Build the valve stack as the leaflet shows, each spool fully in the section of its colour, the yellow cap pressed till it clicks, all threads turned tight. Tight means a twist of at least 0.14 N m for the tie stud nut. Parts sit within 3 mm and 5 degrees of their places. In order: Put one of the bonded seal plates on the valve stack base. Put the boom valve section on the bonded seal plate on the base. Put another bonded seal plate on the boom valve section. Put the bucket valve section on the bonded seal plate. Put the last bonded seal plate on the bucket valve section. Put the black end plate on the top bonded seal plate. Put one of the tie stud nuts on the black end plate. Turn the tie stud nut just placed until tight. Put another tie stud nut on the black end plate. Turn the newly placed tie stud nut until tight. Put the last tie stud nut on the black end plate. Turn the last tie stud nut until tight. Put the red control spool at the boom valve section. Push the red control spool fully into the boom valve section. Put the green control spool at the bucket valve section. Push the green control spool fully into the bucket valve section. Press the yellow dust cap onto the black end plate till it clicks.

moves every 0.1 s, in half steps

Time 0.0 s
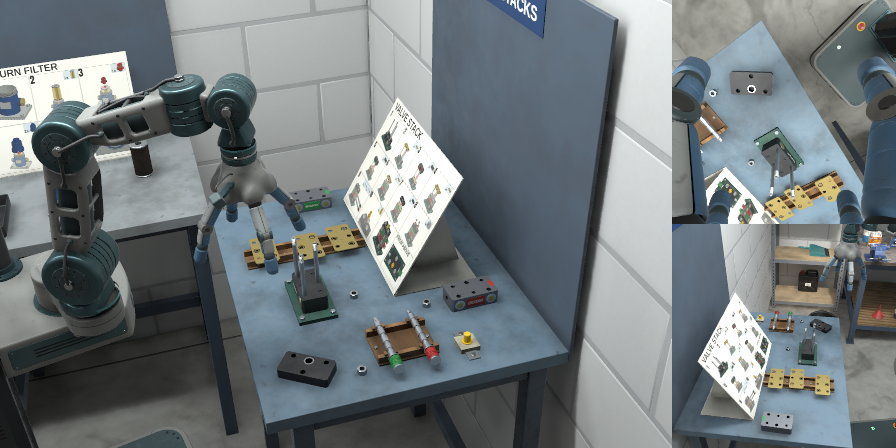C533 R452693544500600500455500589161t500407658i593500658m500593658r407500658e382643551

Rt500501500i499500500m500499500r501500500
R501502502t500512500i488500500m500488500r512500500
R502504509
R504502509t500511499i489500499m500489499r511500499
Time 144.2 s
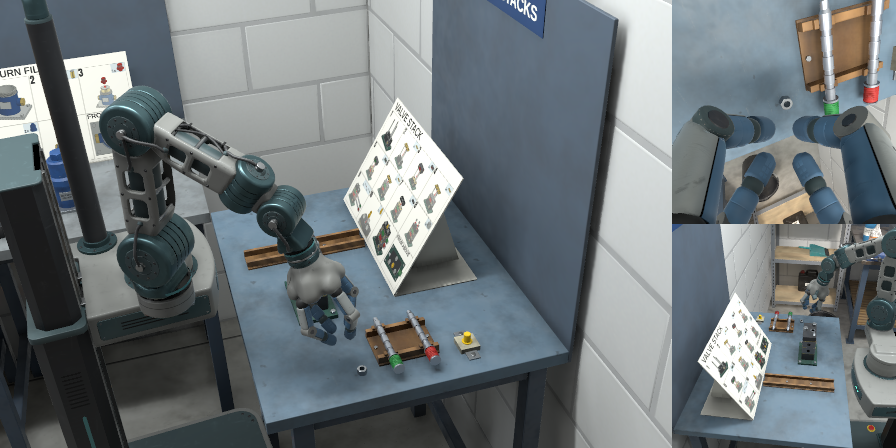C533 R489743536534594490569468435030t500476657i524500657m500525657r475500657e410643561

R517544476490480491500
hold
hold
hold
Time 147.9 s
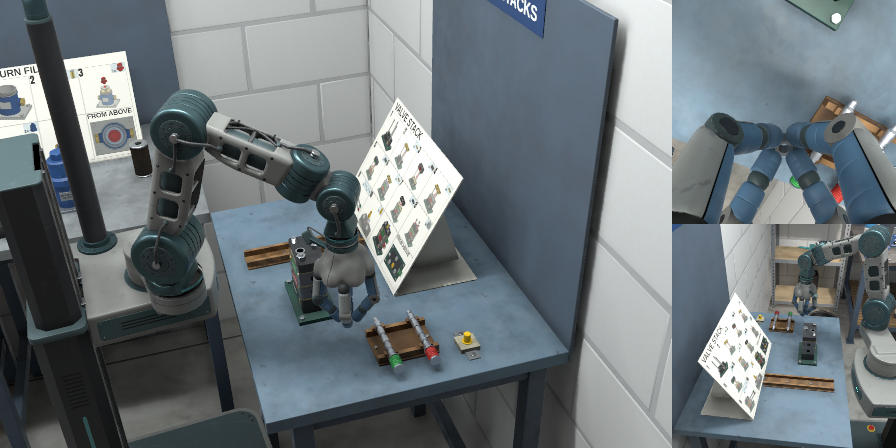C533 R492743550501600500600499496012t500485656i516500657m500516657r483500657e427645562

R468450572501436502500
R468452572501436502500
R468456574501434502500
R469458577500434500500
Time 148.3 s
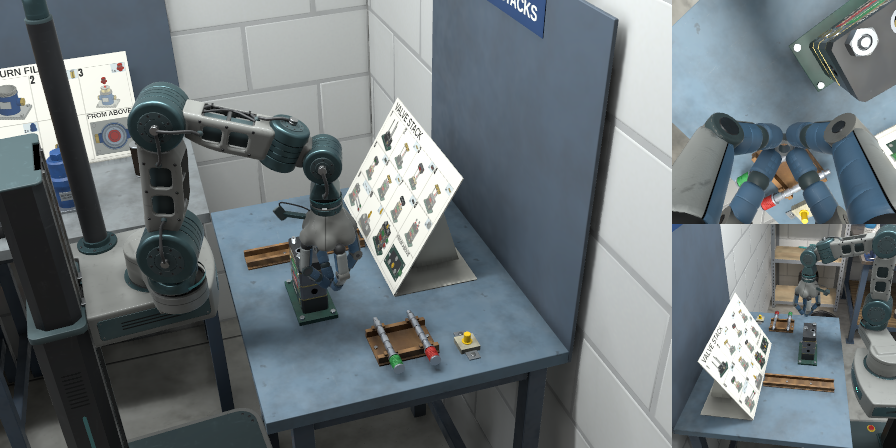C533 R485731567500600500588500548012t500485656i516500657m500516657r483500657e416643566

R467460576500434500500
R467462576501436502500
R467464578501436502500
R467466578501434502500
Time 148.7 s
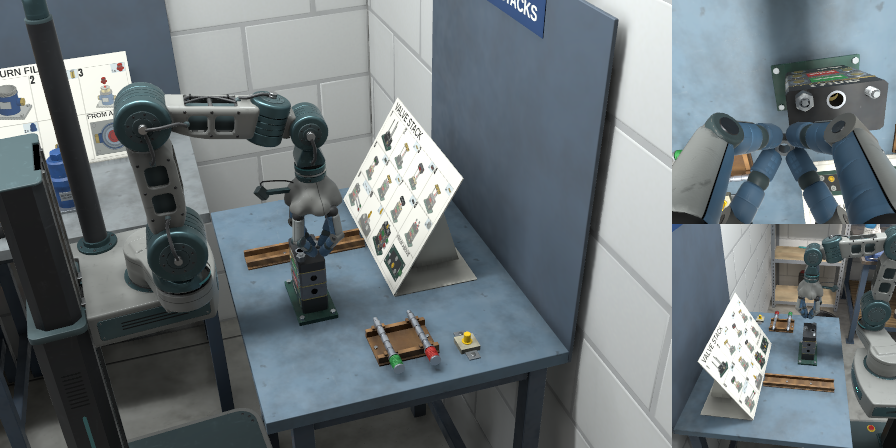C533 R478723583500600500556500583012t500485656i516500657m500516657r483500657e409643566

R464470579500434500500
R466476580500436500500
R467492576501438502500
R472504565501444502500
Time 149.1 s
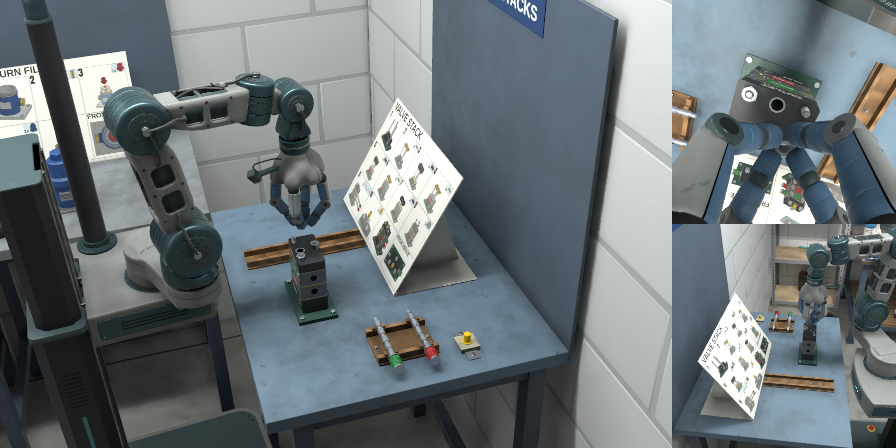C533 R471718600501600500512500599012t500485656i516500657m500516657r483500657e408644564

R483508539502466501500
R494504515500488500500
hold
hold
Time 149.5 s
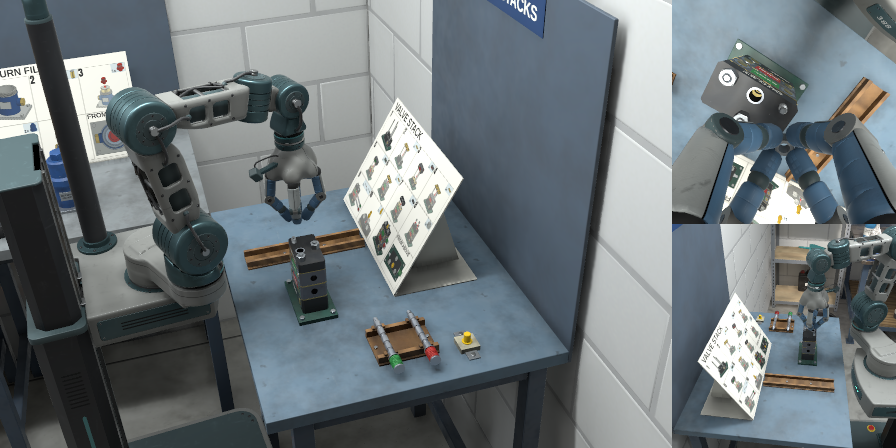C533 R468719605500600499496501600012t500485656i516500657m500516657r483500657e409644564

R490520485
R480540474502500501500i485501492r516501492
R481544478i485501492r516501492
R492534492t500506497i485501492r516501492
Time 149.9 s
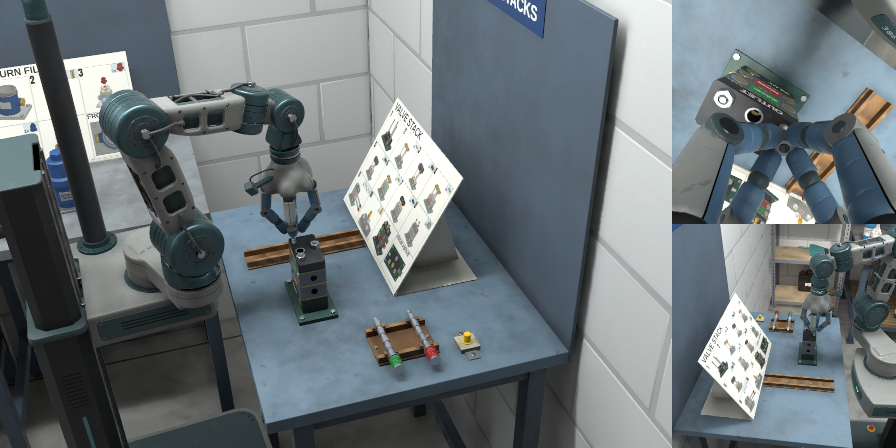C533 R466724601500600500496500600012t500485656i516500657m500516657r483500657e407644563

R500524500i485501492r516501492
R500516500i485501492r516501492
Ri485502492m501485492r516501492
Ri485502492m501485492r516502492
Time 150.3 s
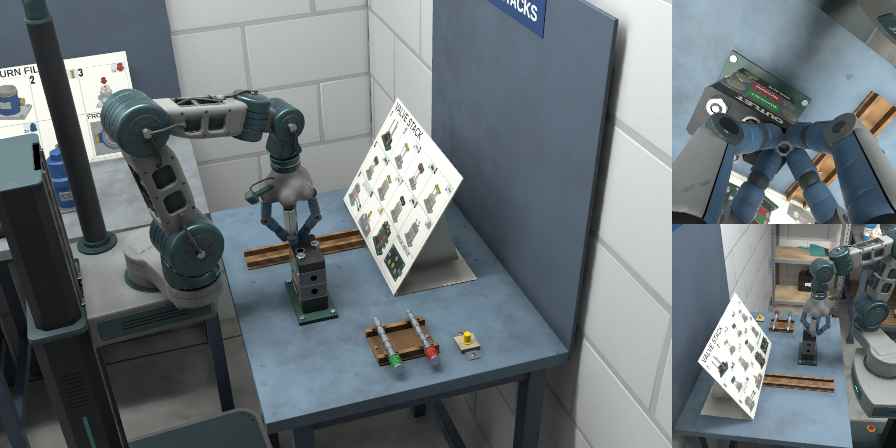C533 R465729601500600500496500600012t500485656i516500657m500516657r483500657e407644563

Ri485502492m501485492r516502492
R500502500i485502492m501485492r516502492
R500502500500508500500t500508496i482502491m501482491r519502490
R499502502500544500500t500511494i479502488m501479488r522502487
R499502502500584500500i478502487m501478487r523502487
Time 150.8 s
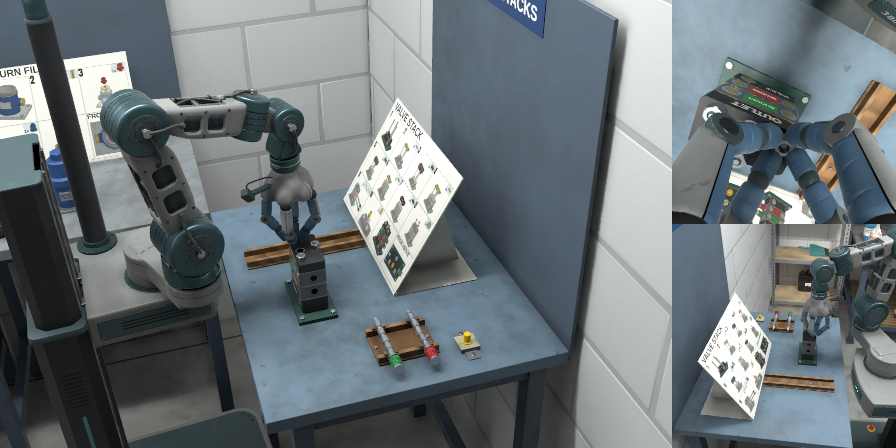C533 R465729601500600500517499599012t500485656i516500657m500516657r483500657e407644563

R499502502499604502500i478502487r523502487e504494501
R499502502499608502500i478502487m501478487r523502487
R499502502500608500500i478502487r523502487
R499502502500608500500i478502488m501479488r523502487
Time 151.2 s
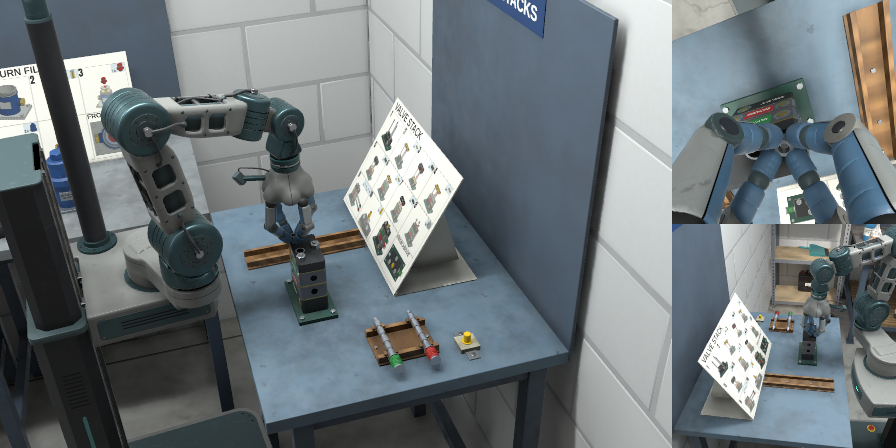C533 R465729601500600500581500559012t500485656i516500657m500516657r483500657e408643563

R500502500500610500500i478502488m501478488r523502487
R502502501500610500500i478502488m501479488r523502487
R502502501500608500500i478502488m501479488r523502487
R502502501502608501500i478502487m501478487r523502487
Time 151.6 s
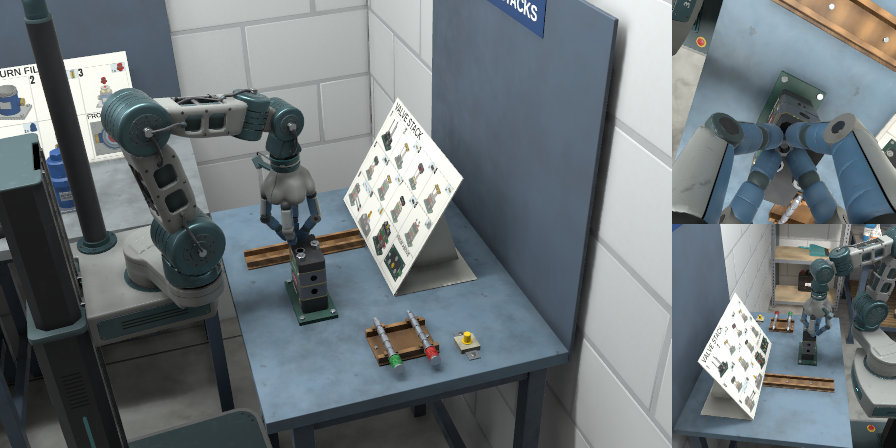C533 R465729601500600500599500484012t500485656i516500657m500516657r484500657e408644563

R502502501502608501500i478502487m501478487r523502487
R502502501500608500500i478502487m501478487r523502487e504496499
R502502501500610500500i478502487m501478487r523502487
R502502501500610500500i478502488r523502487
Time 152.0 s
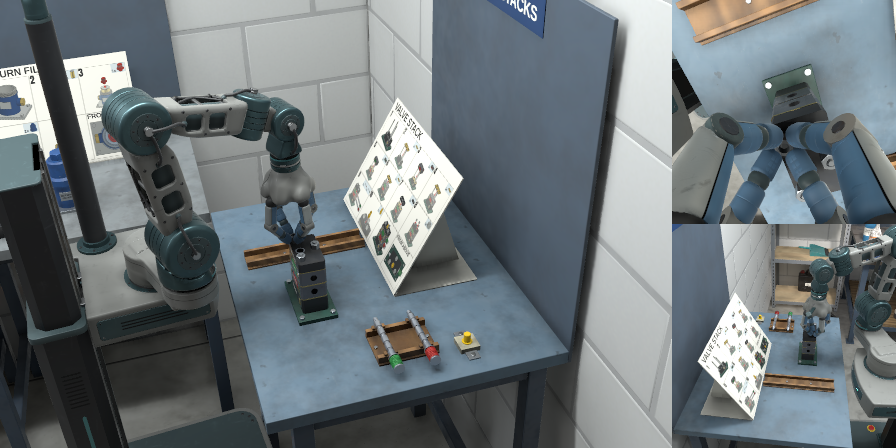C533 R466729601500600500558500418012t500485656i516500657m500516657r484500657e408643563

R502502499502608501500i478502487m501478488r523502487
R501502498502608501500i478502488m501479488r523502487
R501502498500608500500i478502487m501478487r523502486
R501502498500608500500i478502487m501478487r523502486
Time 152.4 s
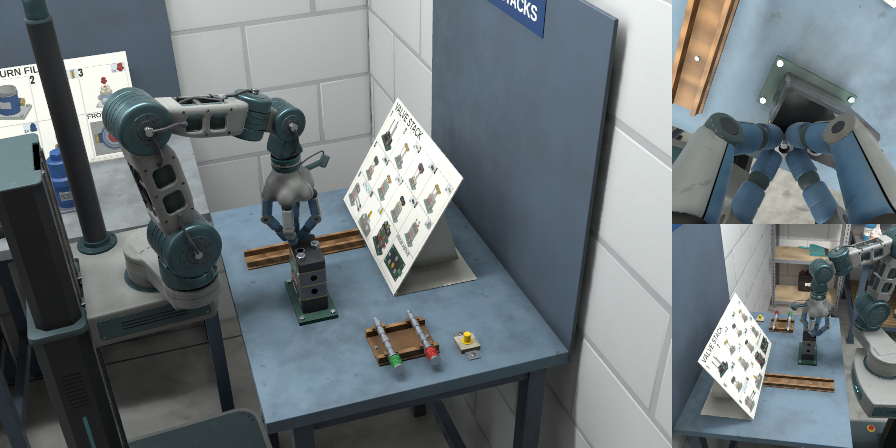C533 R466729601500600500484500401012t500485656i516500657m500516657r484500657e408643563

R501502498500608500500i478502487m501478488r523502487
R501502498500602500500t500508496i483502491m501484491r517502491
R501502498500570500500t500503498i494501497m500494497r506501497
R501502498500532500500t500499500i501500500m500501500r499500500
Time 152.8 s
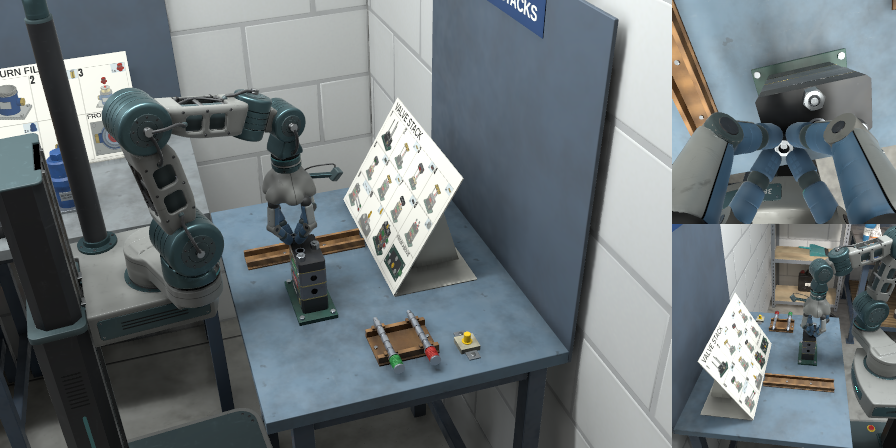C533 R466729601500600500431500428013t500484656i516500657m500516657r483500657e408644563

R500502500500496500500t500497500i503500500m500503500r497500500
R500502500500468500500t500496500i504500500m500504500r496500500
R500500500500434500500
R500498500500406500500i503500500m500503500
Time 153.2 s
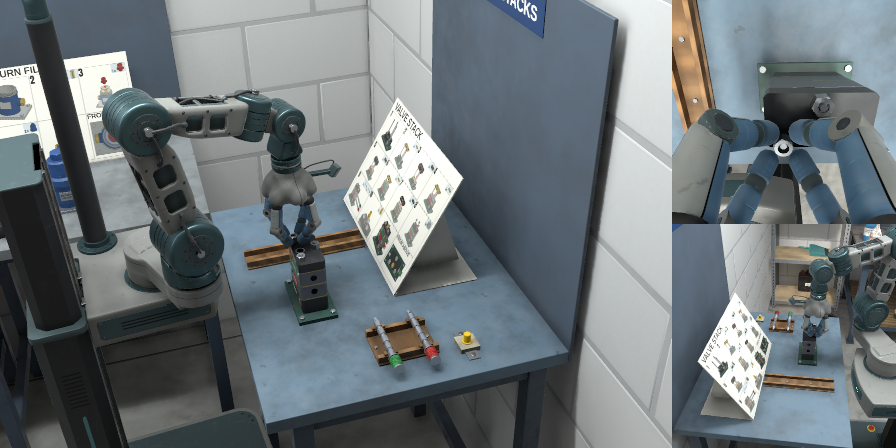C533 R466729601500600500457500410021t500480656i520500657m500520657r479500657e408644563

R499500502500392500500t500498501i503500500r498500500
R499500502500388500500t500498501m500502500
R500500500500388500500t500498501
R500500500500388500500
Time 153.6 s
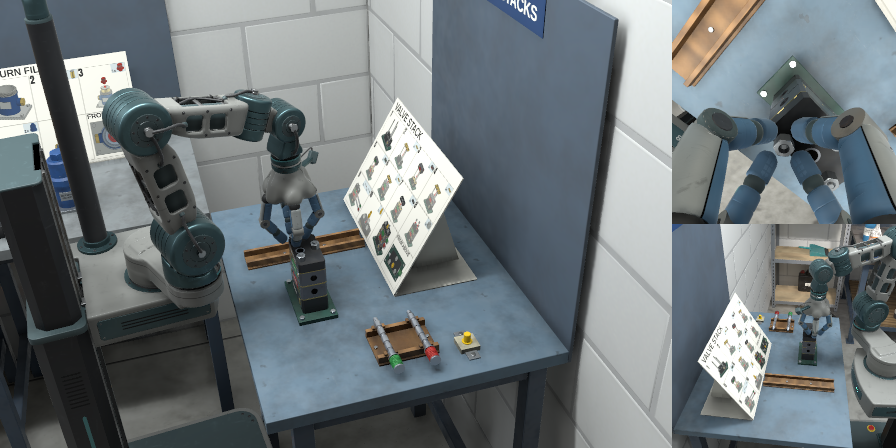C533 R466730601500600500535500406025t500478657i523500657m500522657r477500657e408644563

R500500500500388500500t500499500
R500500500500388500500t500499500
R498500499500388500500
R500500500500388500500
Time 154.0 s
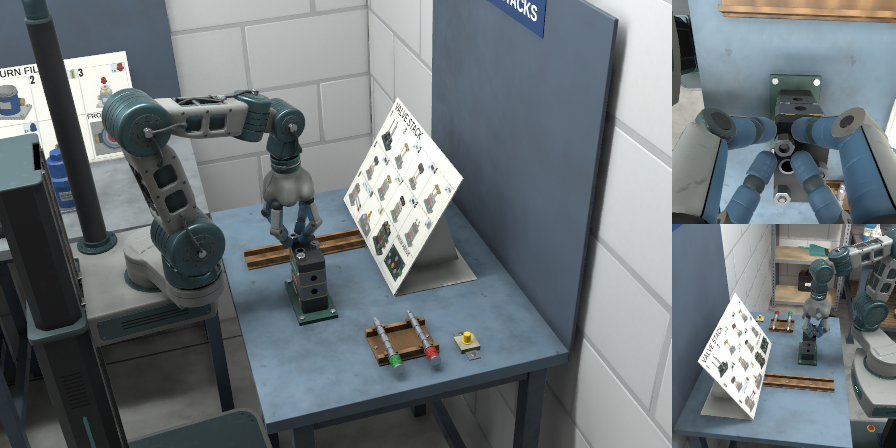C533 R465730601500600500592500462026t500477657i523500657m500522657r477500657e408644563

R500500500500388500500
R500500500500390500500
R500500500500390500500
R500500500500388500500
